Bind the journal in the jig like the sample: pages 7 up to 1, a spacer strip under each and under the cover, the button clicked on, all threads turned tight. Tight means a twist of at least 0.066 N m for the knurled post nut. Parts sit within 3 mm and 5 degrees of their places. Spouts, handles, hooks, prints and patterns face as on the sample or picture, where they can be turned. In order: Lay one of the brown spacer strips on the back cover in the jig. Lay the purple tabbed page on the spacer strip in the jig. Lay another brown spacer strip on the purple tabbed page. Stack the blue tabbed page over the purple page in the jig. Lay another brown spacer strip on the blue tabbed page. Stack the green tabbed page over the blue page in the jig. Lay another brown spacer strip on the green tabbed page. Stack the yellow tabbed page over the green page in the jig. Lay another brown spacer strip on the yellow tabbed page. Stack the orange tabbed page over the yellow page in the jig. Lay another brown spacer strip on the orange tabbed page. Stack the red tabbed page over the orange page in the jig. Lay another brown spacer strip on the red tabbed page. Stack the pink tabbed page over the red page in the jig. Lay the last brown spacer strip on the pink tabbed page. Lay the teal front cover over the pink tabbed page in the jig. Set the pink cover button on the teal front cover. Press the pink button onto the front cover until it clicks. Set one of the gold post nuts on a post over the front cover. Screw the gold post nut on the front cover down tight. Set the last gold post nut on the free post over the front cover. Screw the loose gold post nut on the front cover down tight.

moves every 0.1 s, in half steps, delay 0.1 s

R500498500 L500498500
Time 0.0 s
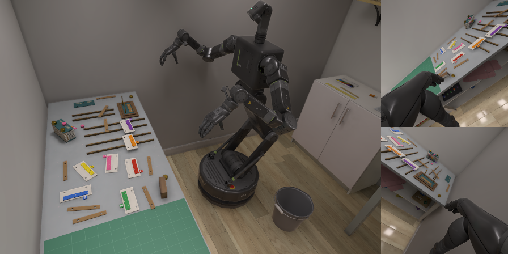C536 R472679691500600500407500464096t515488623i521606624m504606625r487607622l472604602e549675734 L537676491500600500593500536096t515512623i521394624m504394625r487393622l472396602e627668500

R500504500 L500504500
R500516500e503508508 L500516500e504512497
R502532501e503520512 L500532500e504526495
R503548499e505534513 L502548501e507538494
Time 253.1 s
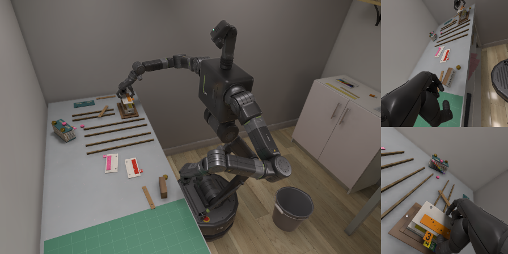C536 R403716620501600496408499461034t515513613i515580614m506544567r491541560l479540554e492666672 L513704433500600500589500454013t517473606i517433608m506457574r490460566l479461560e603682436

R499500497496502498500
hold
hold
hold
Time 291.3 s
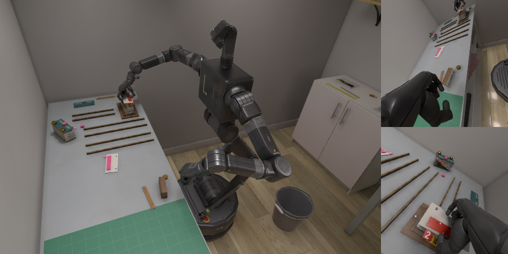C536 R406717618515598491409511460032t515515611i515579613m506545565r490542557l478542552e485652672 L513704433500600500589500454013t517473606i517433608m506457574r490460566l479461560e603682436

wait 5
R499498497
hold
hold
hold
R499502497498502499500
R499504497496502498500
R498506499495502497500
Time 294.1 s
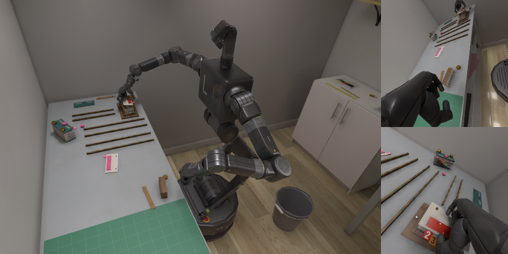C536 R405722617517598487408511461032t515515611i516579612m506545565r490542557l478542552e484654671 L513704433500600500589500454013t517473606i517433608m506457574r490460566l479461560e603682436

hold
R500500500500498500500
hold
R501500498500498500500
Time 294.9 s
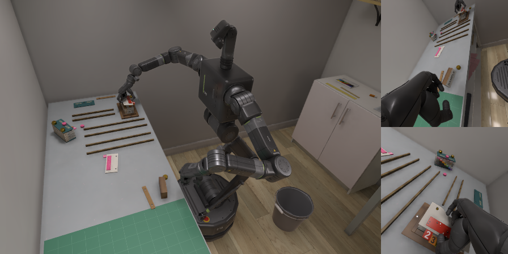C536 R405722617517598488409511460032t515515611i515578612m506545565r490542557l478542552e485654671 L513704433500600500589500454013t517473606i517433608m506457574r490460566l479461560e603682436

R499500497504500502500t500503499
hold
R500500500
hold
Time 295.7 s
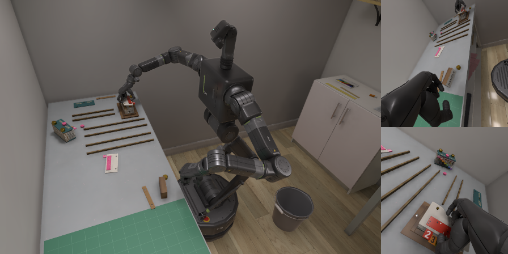C536 R405722617518598491409513460031t515515610i515578612m506545565r490542557l478542552e483656670 L513704433500600500589500454013t517473606i517433608m506457574r490460566l479461560e603682436

R498508499506500492500
R498510499
Rt499502500i500498500
R500498500t500501500i500499500
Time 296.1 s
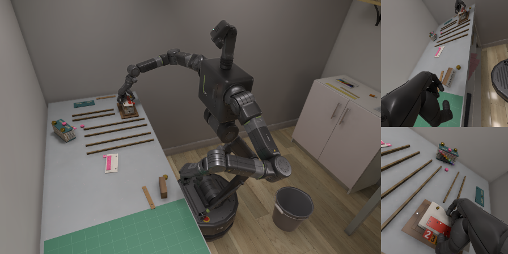C536 R405723617522597495410519461031t515515610i515578612m506545565r490542557l478542552e482658669 L513704433500600500589500454013t517473606i517433608m506457574r490460566l479461560e603682436

R500494500t500500501i500501501
Rt500499502i500501502
Rt500498504i500502504
Rt499499504i500502505
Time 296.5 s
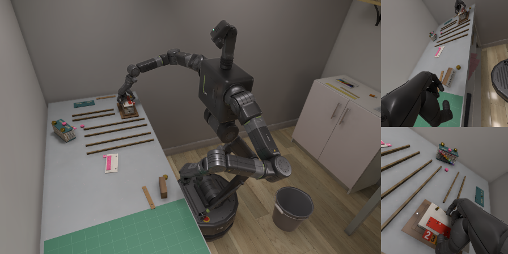C536 R405723617522597495410518461034t515514612i515580613m506545565r490542557l478542552e482657669 L513704433500600500589500454013t517473606i517433608m506457574r490460566l479461560e603682436

Rt500496507i500506509m500500502r500500501l500499501
Rt500493510i500509511m500499505r500500502l500498504
Rt501494508i501510509m500499507r500499506l500499503
Rt502496504l500500503
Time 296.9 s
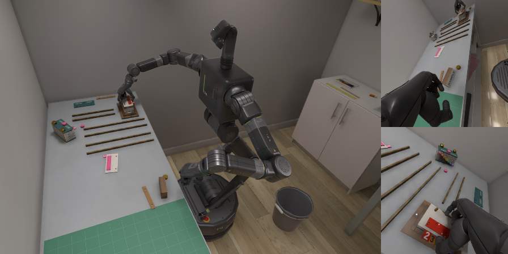C536 R405721617520598494409517461041t515507622i515583625m506544568r490542559l478540554e482657669 L513704433500600500589500454013t517473606i517433608m506457574r490460566l479461560e603682436

Rt502497501m500500504r500499505l500500503
Rt501497500i500499499m500500503r500499503l500500502
Rt498498500i499499498r500500502l500500502
R501496498t498492500i499507498r500500501l501500501
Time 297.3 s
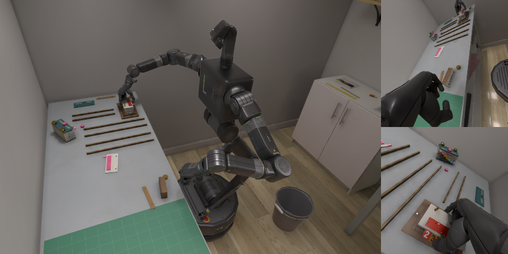C536 R405723617522597495410518461048t517504624i516590627m506543574r490540565l478540558e482657669 L513704433501600500589500454013t517473606i517433608m506457574r490460566l479461560e603682436

R500494500
R500490500
R498486499l500499501
R498486499
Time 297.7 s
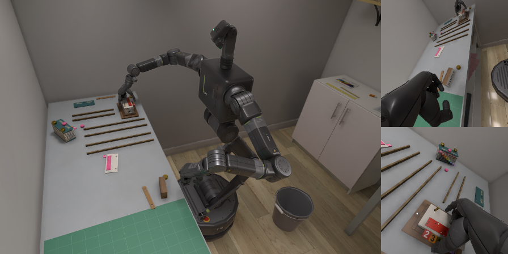C536 R405722617522597495410518461059t515496624i515597625m506543574r490540566l479540559e482657669 L513704433500600500589500454013t517473606i517433608m506457574r490460566l479461560e603682436

R500490500
R500494500
hold
hold
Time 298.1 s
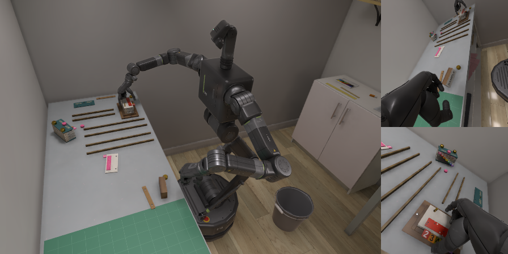C536 R405720617522597495410518461059t515496624i515597625m506543574r490540566l478539559e482656669 L513704433500600500589500454013t517473606i517433608m506457574r490460566l479461560e603682436

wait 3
R501492498 L490500498500494500500i500501499
R501480498 L477500498500486500500t500498500i500503499m500499499r500500498l500499498
R500458500 L453498496500472500500t500500501i500501500m500499501r499500500l500499500
R501442498500498500500 L433500492499458502500t500498500i500502500m500500499r500500499l500500499
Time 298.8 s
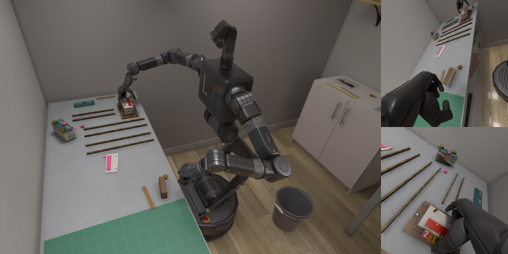C536 R406718617522597495410518461059t515496624i515597625m506543574r490540566l478539559e482655670 L510704432501600500592499460011t517472606i517434607m506457573r490460565l479461559e601681434

R511434496501490503500 L409508490501444503500m500500498r500499498l500500498
R526440492501480503500 L396522490501434503500t500500499i500501500m500500501r500500501l500500501e427520485
R543456489501468507500 L390540490499430502500t500498500i500502500m501500500r499500500l501500500e408550503
R559476484499458511500 L387558491498430504500t500500501i500501501m500500502r500500502l501500502e396574523
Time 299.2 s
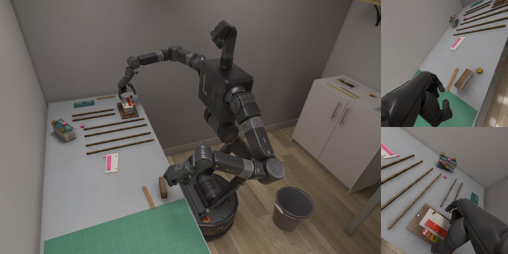C536 R409705616521598497413517453059t515496624i515597625m506543574r490540566l478539559e485649672 L492707431500600501600500499010t517471606i518435607m506457573r490460565l478461559e587684431

R576492481500448513500 L398566491498436504500t500499500i500502500m500499500r500499500l501500500
R585498479498440514500 L414568494498446504500i500499500m500500501r500500501l500500501
R588498478495438515500 L440554496499462502500m500500501
R590498479493440514500 L461544497499474502500i500499500
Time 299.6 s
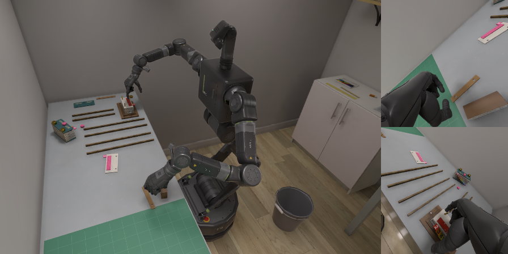C536 R424704613511599503436509424059t515496624i515597625m506543574r490540566l478539559e494637677 L473720429499600500592501539009t517470606i518436608m506456574r490460566l479461559e569697438

R577498482494448513500e533458509 L484528497t500501501
R562498485493456510500e529478509 L496520498
R543498489495470506500e516486503 L501512498
R525498494496482505500e512490503 L498506499
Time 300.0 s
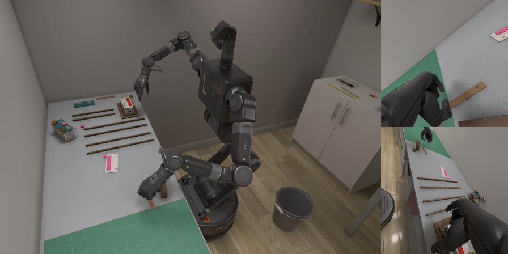C536 R438704609501600501465501406059t515496624i515597625m506543574r490540566l478539559e500630679 L469725429498600500589502546009t517470607i518435608m506457574r490460566l479461560e568699441

R513502495
hold
R500500500501500498500
hold
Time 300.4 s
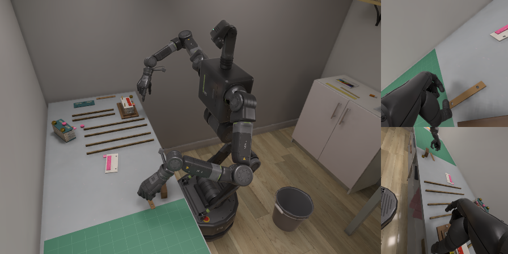C536 R440704609500600500470500405059t515496624i515597625m506543574r490540566l478539559e501630679 L469726429498600499589502546010t517470607i518435608m506457574r490460566l479461560e567699441

L501500498
hold
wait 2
L497500505t500503500i499498500
L493498514
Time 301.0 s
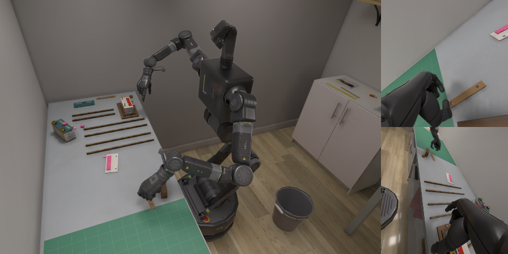C536 R440704609500600500470500405059t515496624i515597625m506543574r490540566l478539559e500630679 L469726429498600499589502546010t517471607i517435608m506457574r490460566l479461560e567699441

L486498529i500498500
L480500542
L477506549
L478510547498498499500
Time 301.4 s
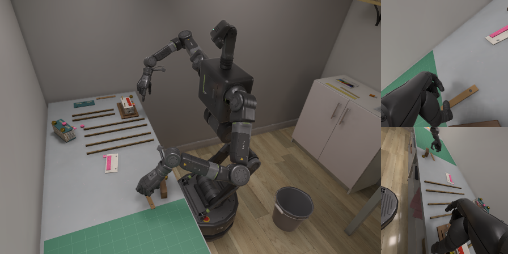C536 R440704609500600500470500405059t515496624i515597625m506543574r490540566l478539559e500630679 L465727437498600499589502546014t517473607i517433608m506457574r490460566l479461560e563702444

L481518535
L490528522501500498500
L496536509
L499542502
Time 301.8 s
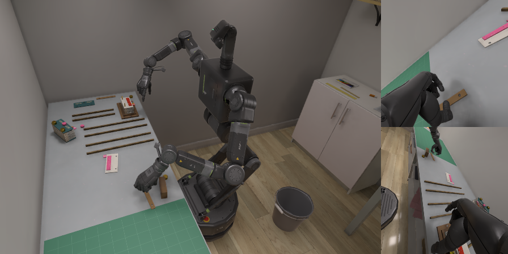C536 R440704609500600500470500405059t515496624i515597625m506543574r490540566l478539559e500630679 L463732442499600499589501546014t517473607i517433608m506457574r490460566l479461560e561704448

L501544498
L501544498
L501538498
L501530498
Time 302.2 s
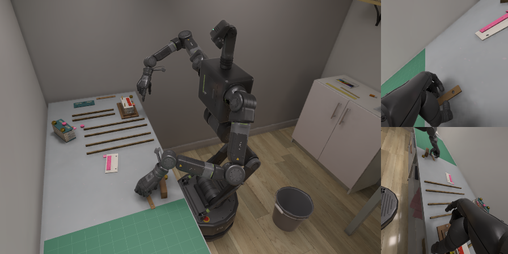C536 R440704609500600500470500405059t515496624i515597625m506543574r490540566l478539559e500630679 L463740442499600499589501546014t517473607i517433608m506457574r490460566l479461560e562706450

L501520498
L501514498
L501514498500500500500
Lt500497501i500502501
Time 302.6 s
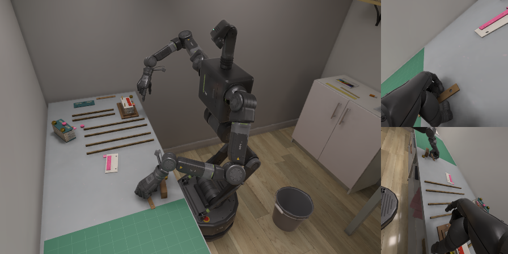C536 R440704609500600500470500405059t515496624i515597625m506543574r490540566l478539559e500630679 L463742442498600499589502546013t517473606i518433607m506457574r490460566l479461560e563707450

R498500495 Lt500495501i500504501
Li500504501
Li501505500
Li501504501
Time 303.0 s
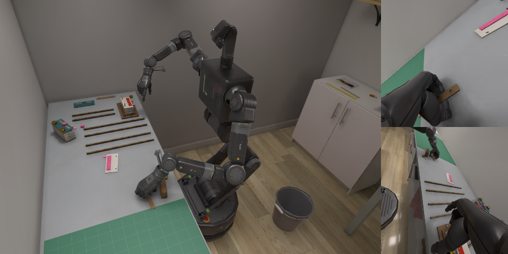C536 R440704609500600500470500405059t515496624i515597625m506543574r490540566l478539559e500630679 L462742442498600499589502546008t517470606i518437607m506457574r490460566l479461560e563707450

Li500504501
Lt501501500i500501500
L503514499m500500497r500500498l500500498
Lt501498499i500502499r500500497
L503508499t501498500i500502500m500500497l501500497
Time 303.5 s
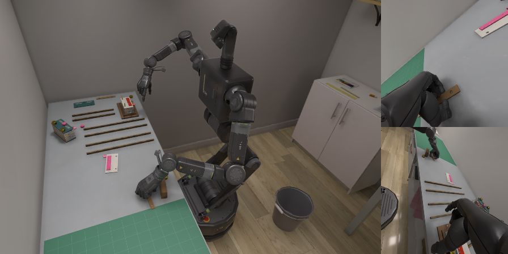C536 R440704609500600500470500405059t515496624i515597625m506543574r490540566l478539559e500630679 L462742442498600499589502546007t517470605i518439607m506457573r490460565l478461559e563707450

L503502499m500500497r500500497
L503488499r500499498l501499498
L501474498m500500498r500499498l500499498
L499462497
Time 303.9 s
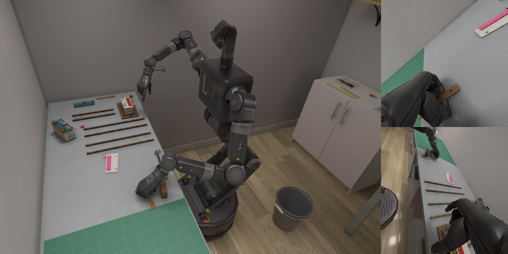C536 R440704609500600500470500405059t515496624i515597625m506543574r490540566l478539559e500630679 L463741443499600499589502546006t518469606i518438608m506456569r490459562l479460556e563706450

L501462498
L501472498
L501480498
hold
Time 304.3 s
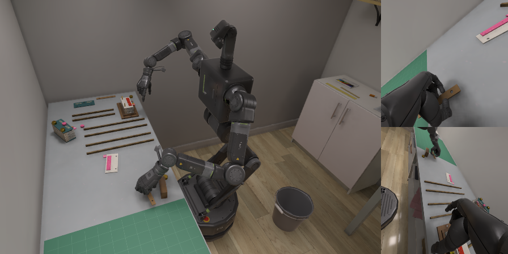C536 R440704609500600500470500405059t515496624i515597625m506543574r490540566l478539559e500630679 L463734443499600499589502546006t518469606i518438608m506456569r490459561l479460555e562705448

hold
hold
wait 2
L499486497
L499470497
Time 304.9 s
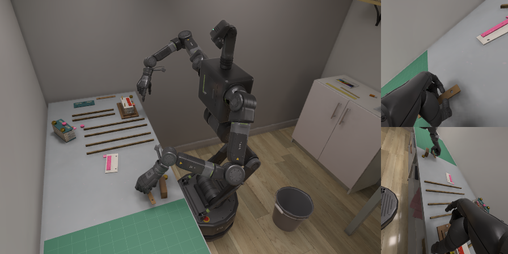C536 R440704609500600500470500405059t515496624i515597625m506543574r490540566l478539559e500630679 L463733442499600499589502546006t518469606i518438608m506456569r490459561l479460555e561705448

L499440497
L497416501500498500500
L488396507500492500500
L471394519503484499500
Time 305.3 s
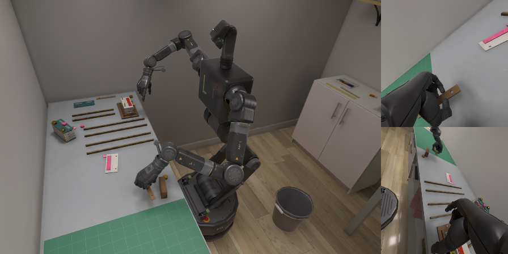C536 R440704609500600500470500405059t515496624i515597625m506543574r490540566l478539559e500630679 L462720443499600499588502547006t518469606i518438608m506456569r490459561l479460555e555702446

L447414537503470499500
L424442552504456500500
L403470564504444502500
L389486575503436504500e362470585
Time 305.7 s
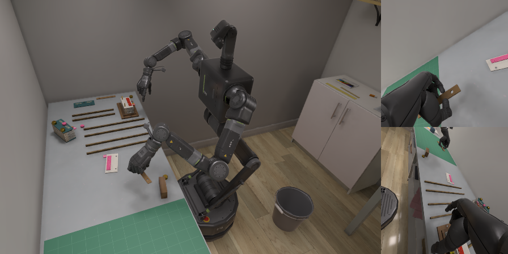C536 R440704609500600500470500405059t515496624i515597625m506543574r490540566l478539559e500630679 L451705451498600501575500567006t518469606i518438608m506456569r490459561l479460555e531698454

L383498582503434504500e369448584
L385500578503434504500e376434594
L399498567502440505500e394430596
L416500560500450504500e413424585
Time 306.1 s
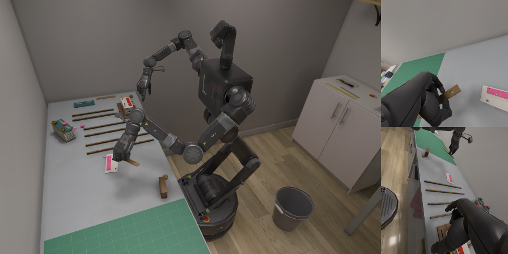C536 R440704609500600500470500405059t515496624i515597625m506543574r490540566l478539559e500630679 L427704467496600502537500593006t518469606i518438608m506456569r490459561l479460555e506686473

L443498541500464504500e441430554
L466498524501478503500e464448529
L488500507e483474512
hold
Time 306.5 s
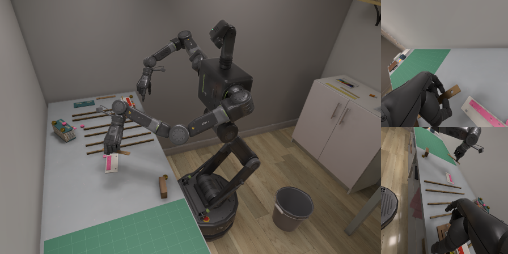C536 R440704609500600500470500405059t515496624i515597625m506543574r490540566l478539559e500630679 L416704475494600501515500599006t518469606i518438608m506456569r490459561l479460555e498675480

hold
hold
hold
L503498499500498500500
hold
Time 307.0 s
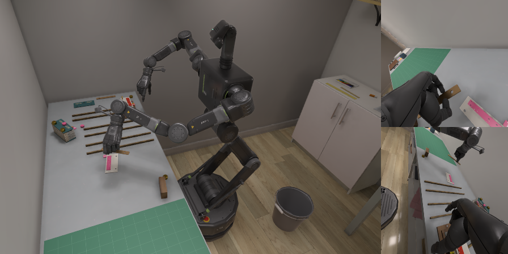C536 R440704609500600500470500405059t515496624i515597625m506543574r490540566l478539559e500630679 L416704475494600501515500599006t518469606i518438608m506456569r490459561l479460555e498675480

L503498499 B501500495
B502501487
B503502477
B504503467
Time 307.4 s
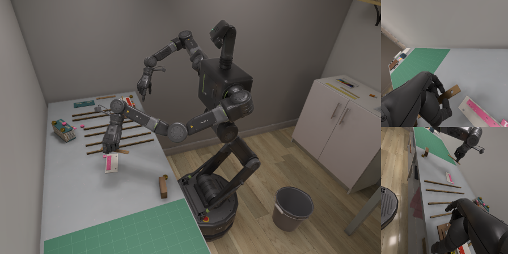C536 R441704611500600500468500405059t515496624i515597625m506543574r490540566l478539559e504630680 L414704478494600501517500599006t518469606i518438608m506456569r490459561l479460555e495675482

B505503458
B507504450
B508504442
B509505435
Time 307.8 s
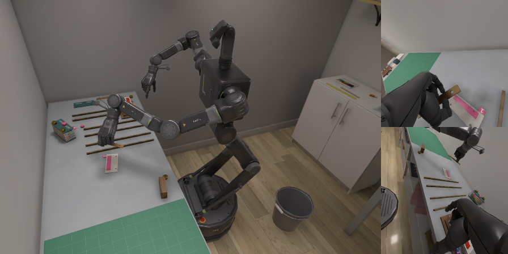C536 R448704622500600500456500410059t515496624i515597625m506543574r490540566l478539559e521630683 L404704494494600502529500596006t518469606i518438608m506456569r490459561l479460555e484675488

B509505429
B510506424
B510506420
B511506418
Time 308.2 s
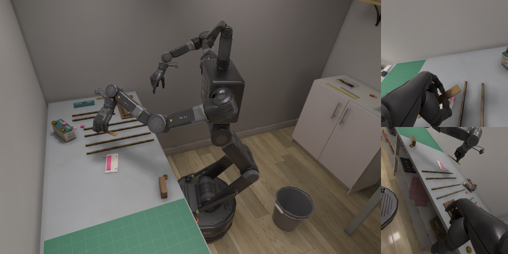C536 R462704639500600500438500421059t515496624i515597625m506543574r490540566l478539559e547630683 L392704523495600503549500587006t518469606i518438608m506456569r490459561l479460555e468675501

B511505416
B512506415
B511506415
B511506419
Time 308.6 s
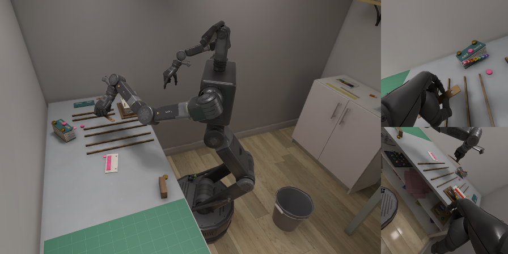C536 R482704655500600500421500439059t515496624i515597625m506543574r490540566l478539559e575630676 L386704559495600504569500573006t518469606i518438608m506456569r490459561l479460555e455675519

B510505422
B510505425
B509505431
L501498498 B509505436
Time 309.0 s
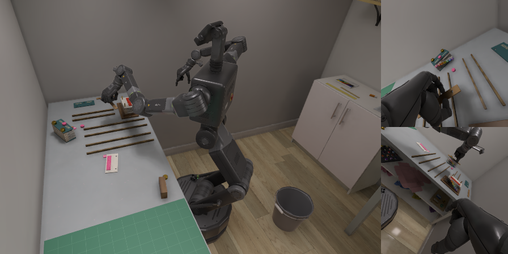C536 R504704664500600500409500458059t515496624i515597625m506543574r490540566l478539559e599630665 L389704592497600505583500556006t518469606i518438608m506456569r490459561l479460555e447675537

B507504444
B506504452
B505503461
B504502469
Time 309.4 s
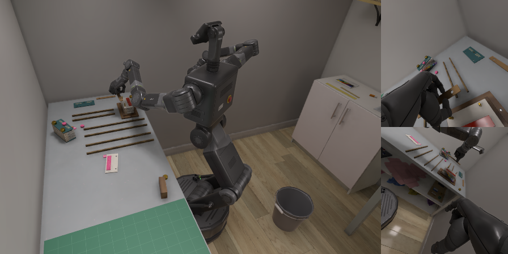C536 R520704667500600500404500473059t515496624i515597625m506543574r490540566l478539559e613630654 L395704614497600505591500542006t518469606i518438608m506456569r490459561l479460555e444675550

B503501478
B502501489
hold
hold
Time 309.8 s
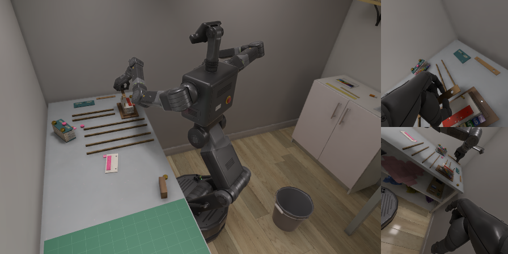C536 R526704668500600500402500478059t515496624i515597625m506543574r490540566l478539559e616630651 L398704622498600506593500537006t518469606i518438608m506456569r490459561l479460555e443675554

hold
hold
hold
L499508502
L497518505e501496503
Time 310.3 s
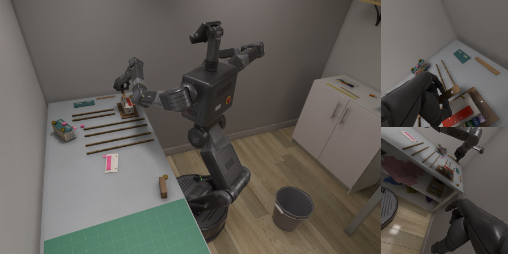C536 R525704668500600500402500478059t515496624i515597625m506543574r490540566l478539559e616630651 L397704622498600506593500537006t518469606i518438608m506456569r490459561l479460555e443675554

L498536504e497500496
L496546498502500501500e495506491
L499546497e495506491
L499536497e494500493
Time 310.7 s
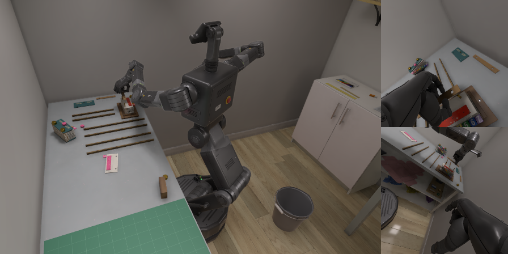C536 R525704668500600500402500478059t515496624i515597625m506543574r490540566l478539559e616630651 L397712623497600506593500537006t518469606i518438608m506456569r490459561l479460555e443675553

L499524497e495498497
L499514497e496496498
L501508498e497496501
L501504498e497494501
